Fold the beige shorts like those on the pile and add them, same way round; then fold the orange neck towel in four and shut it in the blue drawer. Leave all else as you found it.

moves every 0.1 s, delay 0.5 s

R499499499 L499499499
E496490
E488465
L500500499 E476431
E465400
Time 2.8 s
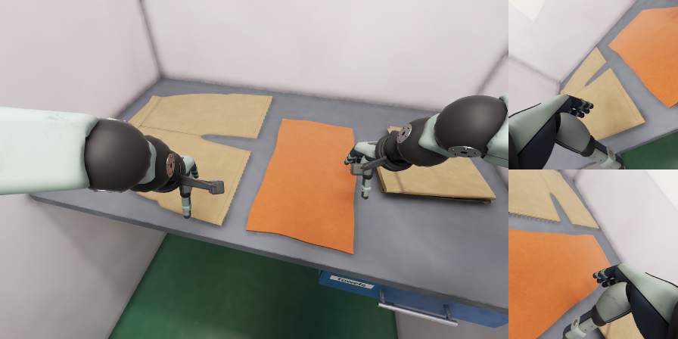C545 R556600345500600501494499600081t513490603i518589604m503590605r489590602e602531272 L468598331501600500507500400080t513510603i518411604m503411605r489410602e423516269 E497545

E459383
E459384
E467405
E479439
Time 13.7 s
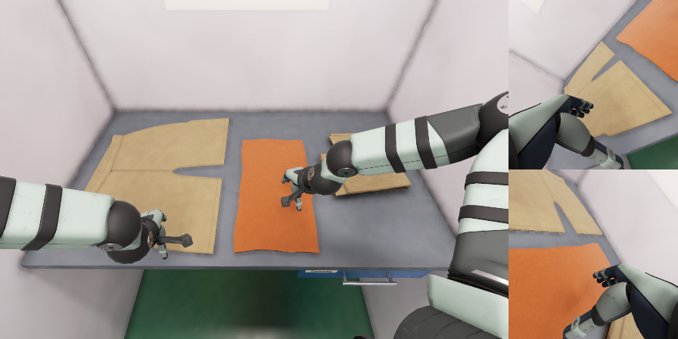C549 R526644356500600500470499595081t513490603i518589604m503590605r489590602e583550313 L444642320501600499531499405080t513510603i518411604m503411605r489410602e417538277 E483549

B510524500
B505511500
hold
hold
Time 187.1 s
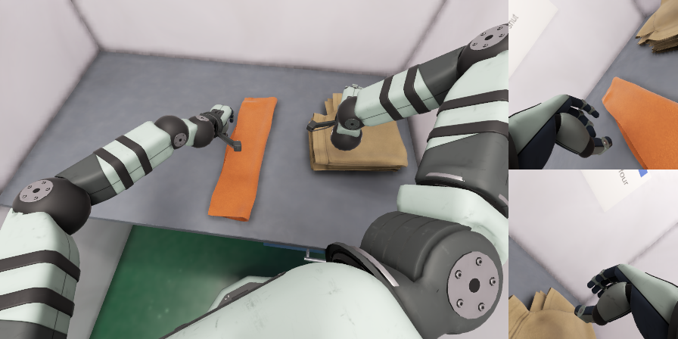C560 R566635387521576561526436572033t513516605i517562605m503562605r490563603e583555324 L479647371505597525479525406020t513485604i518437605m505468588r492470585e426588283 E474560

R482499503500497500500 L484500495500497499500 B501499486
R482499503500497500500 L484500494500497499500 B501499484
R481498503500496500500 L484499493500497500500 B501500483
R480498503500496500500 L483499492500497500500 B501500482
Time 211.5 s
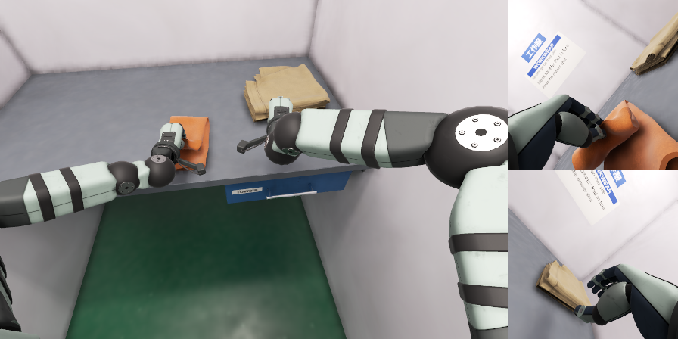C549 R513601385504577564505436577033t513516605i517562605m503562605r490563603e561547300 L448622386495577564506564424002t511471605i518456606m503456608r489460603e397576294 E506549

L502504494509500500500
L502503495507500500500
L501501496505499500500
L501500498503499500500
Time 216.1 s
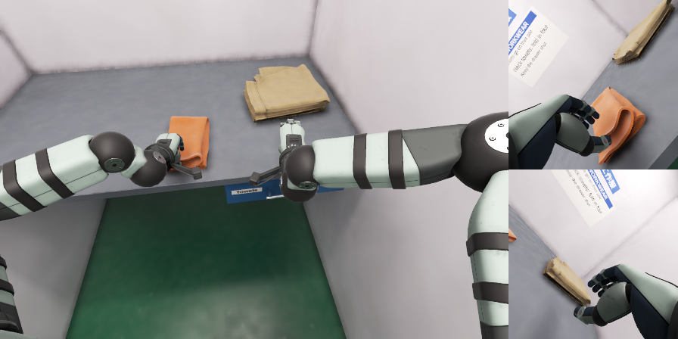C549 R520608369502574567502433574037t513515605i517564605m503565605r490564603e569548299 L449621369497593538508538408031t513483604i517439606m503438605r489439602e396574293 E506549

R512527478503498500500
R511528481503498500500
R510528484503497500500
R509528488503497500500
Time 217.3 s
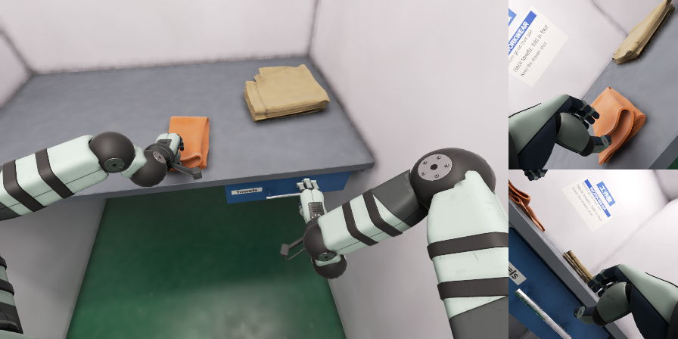C549 R532640350493566575495425566037t513515605i517564605m503565605r490564603e567566304 L449621369497593538508538408031t513483604i517439606m503438605r489439602e396574293 E506549

R500516515
R500511513
R500506509500500500500
R500502504
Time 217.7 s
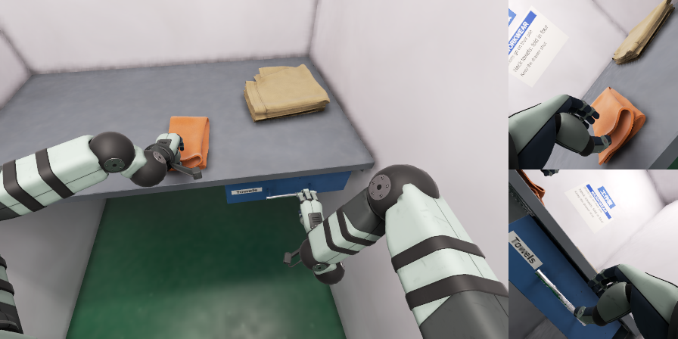C549 R533653352491563577492422562037t513515605i517564605m503565605r489564603e556576305 L449621369497593538508538408031t513483604i517439606m503438605r489439602e395574293 E506549

hold
hold
R501499499
hold
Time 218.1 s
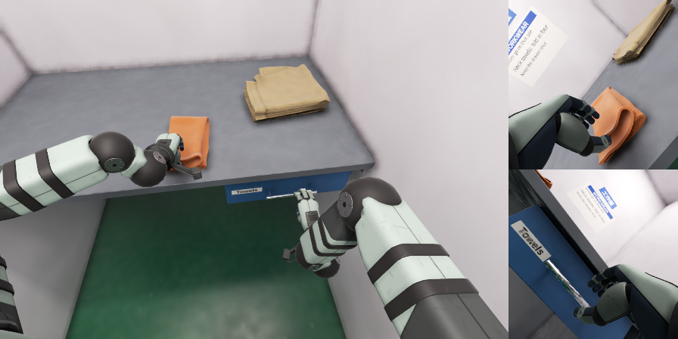C549 R533659358489562578491421561037t513515605i517564605m503565605r490564603e546582304 L449621369497593538508538408031t513483604i517439606m503438605r489439602e396574293 E506549

R500499501
R500500503
R500501506
R500502509
R499503512
R499505513500499500500
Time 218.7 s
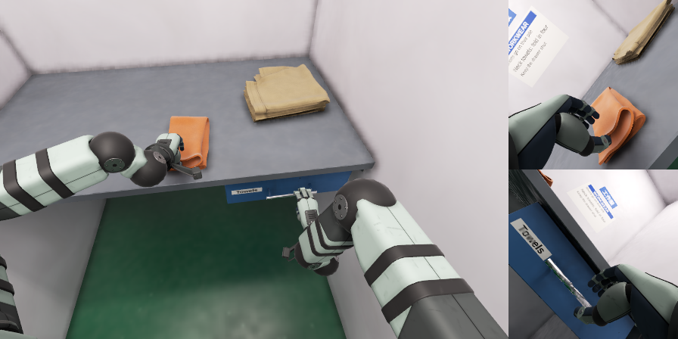C549 R533660359489562578491421561037t513515605i517564605m503565605r490564603e544583304 L450621369497593538508538408031t513483604i517439606m503438605r489439602e396574293 E506549

R499506513
R499506511
R499505508
R500503505
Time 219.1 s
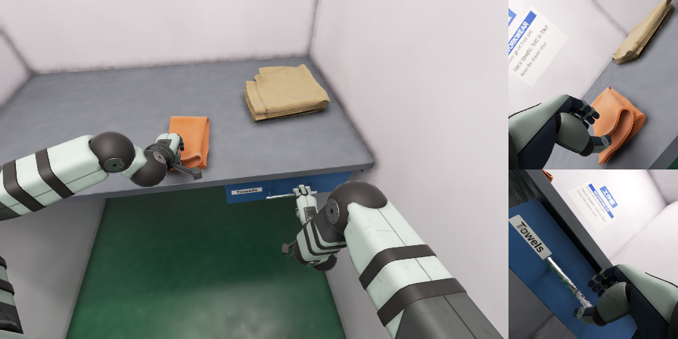C549 R532661363489562578491421561037t513515605i517564605m503565605r490564603e541584304 L449621369497593538508538408031t513483604i517439606m503438605r489439602e396574293 E506549

R500502502
hold
R501500499
hold
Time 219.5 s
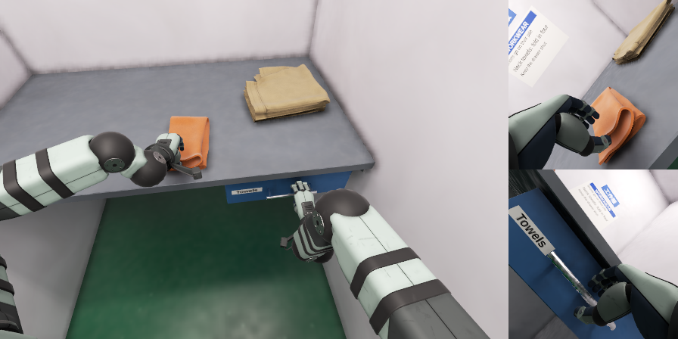C549 R532663368488562578491421561037t513515605i517564605m503565605r490564603e536587302 L450621369497593538508538408031t513483604i517439606m503438605r489439602e396574293 E506549

hold
hold
hold
R502499499
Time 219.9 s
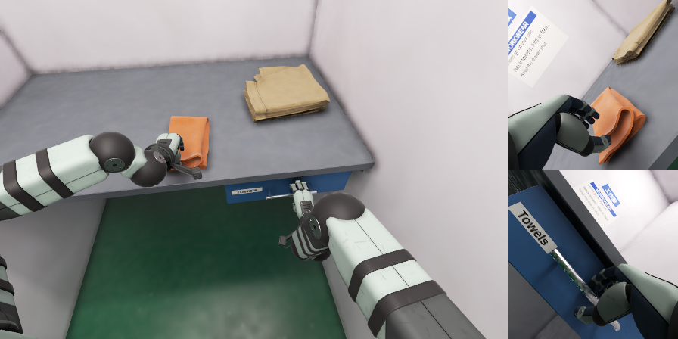C549 R531664370488562578491421561037t513515605i517564605m503565605r490564603e535589301 L450621369497593538508538408031t513483604i517439606m503438605r489439602e396574293 E506549

hold
R502499499
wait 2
Rt500503500i500498500m500498500r500497500
Rt500506500i500495500m500495500r500494500
Ri500495500
Rt500506500i500495500m500495500r500494500
Rt500505500i500495500m500495500r500494500
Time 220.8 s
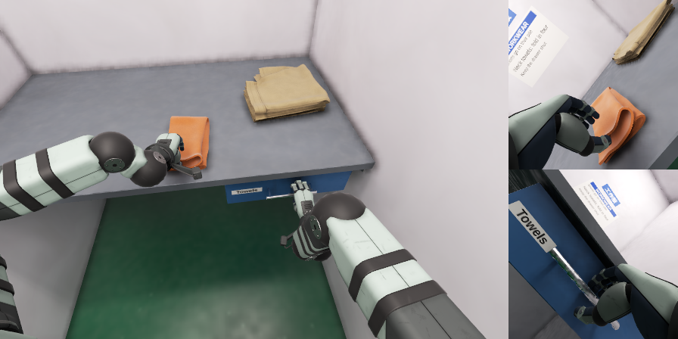C549 R532664370488562578491421561037t513515605i517564605m503565605r490564603e535589301 L450621369497593538508538408031t513483604i517439606m503438605r489439602e396574293 E506549

Rt500505500i500495500m500495500r500494500
Rt500505500i500494500m500495500r500494500
Rt500505500i500494500m500495500r500494500
Rt500505500i500494500m500495500r500494500
Rt500505500i500494500m500495500r500494499
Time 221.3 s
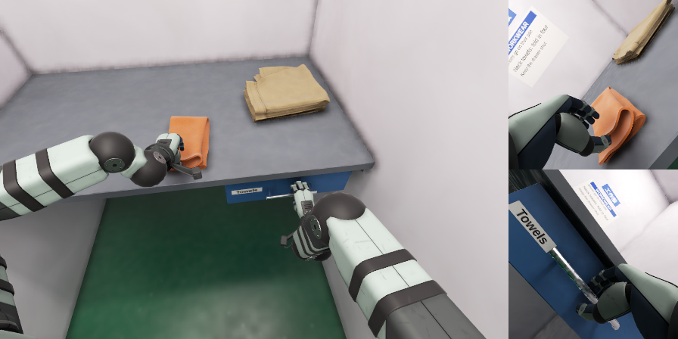C549 R532664370488562578491421561027t513520605i517559605m503560605r490558603e535589301 L450621369497593538508538408031t513483604i517439606m503438605r489439602e396574293 E506549

Rt500505500i500494500m500495500r500494499
Rt500506500i500494500m500495500r500494500
Rt500506500i500494500m500495500r500499500
Rt500501499m500495500
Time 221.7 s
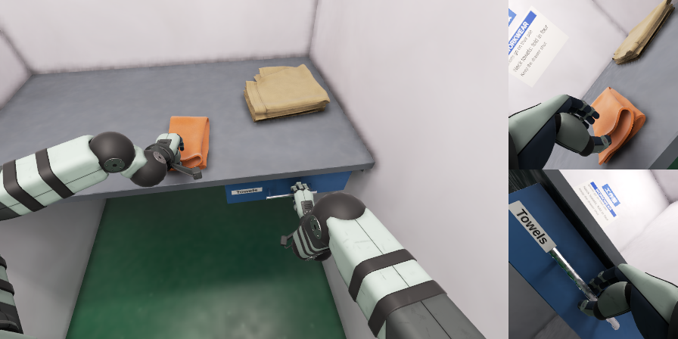C549 R532664370488562578491421561016t513525605i517554606m503554605r490552603e535589301 L450621369497593538508538408031t513483604i517439606m503438605r489439602e396574293 E506549

Rt500508497i500494498m500499499r501497499
Rt502519492i499487495m500497498r501496498
Rt503530485i498482491m500495496r501495498
Rt504533483i498480490m500494496r500496498
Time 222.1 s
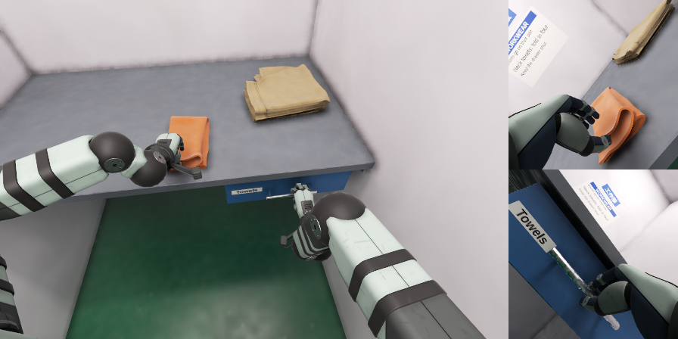C549 R532664370488562578491421561003t513531605i517546606m503548605r489546603e535588301 L450621369497593538508538408031t513483604i517439606m503438605r489439602e396574293 E506549

hold
Rm501496498r500496498
R501497498501500500500t504528485r501495498
hold
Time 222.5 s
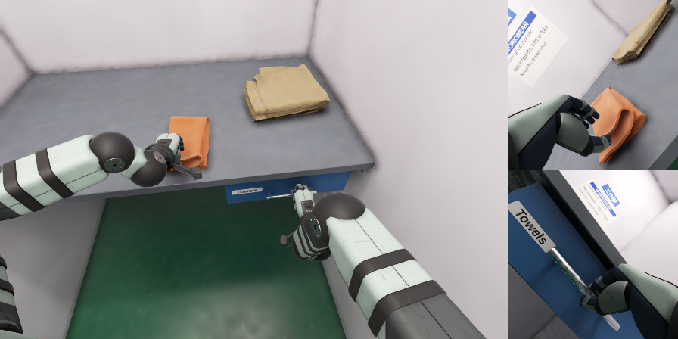C549 R532664370488562578491421561001t513531605i518545606m503544604r490544603e535588301 L450621369497593538508538408031t513483604i517439606m503438605r489439602e396574293 E506549

hold
R501497497
R501497496500500500500
R501497493
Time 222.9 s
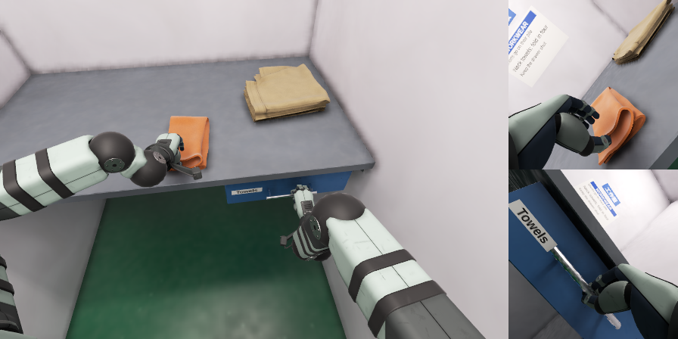C549 R532665369488562578491422561000t513535604i518543605m503542603r489544602e535589301 L450621368497593537508538408031t513483604i517439606m503438605r489439602e396574292 E506549

R501497491499500500500
R502497489
R502497488498500499500
R502497485498500499500
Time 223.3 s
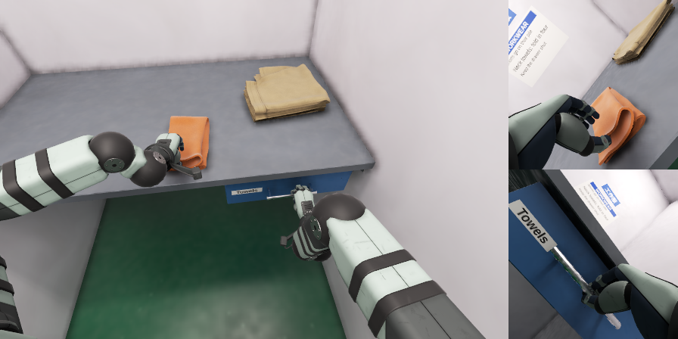C549 R532665369488562578491421561000t513535604i518543605m504542603r490544602e535589301 L450621368497593537508538408031t513483604i517439606m503438605r489439602e396574292 E506549

R502497483498500500500
R503497481497500500500
R503497480497500499500
R503497479497500499500
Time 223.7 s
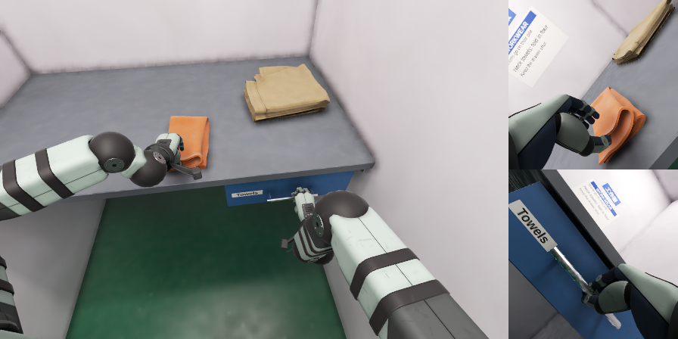C549 R532665366488563577491422562000t513535604i518543605m504542603r490544602e536588301 L450621368497593537508538408031t513483604i517439606m503438605r489439602e396574292 E506549

R503497478497500500500
R503497476496500500500
R504497475496500499500
R504497474496500499500
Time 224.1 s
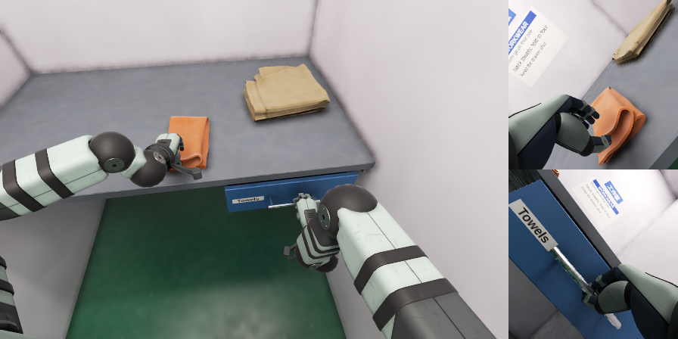C549 R533665360489567574490425566000t513535604i518543605m504542603r490544602e538585302 L449621368497593537508538408031t513483604i517439606m503438605r489439602e395574292 E506549

R504497474496500499500
R503497474495500499500
R503497474495500499500
R503497475496500500500
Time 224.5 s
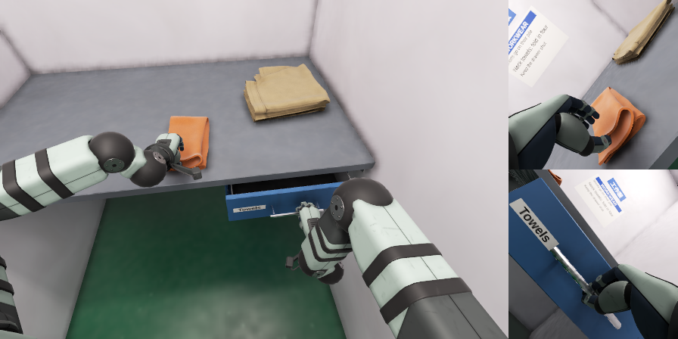C549 R535665352489570570490429570000t513535604i518543605m504541603r490543602e543582304 L449621368497593537508538408031t513483604i517439606m503438605r489439602e395574292 E506549

R503497475496499500500
R503497476496499499500
R503497476496500499500
R503497477497500500500
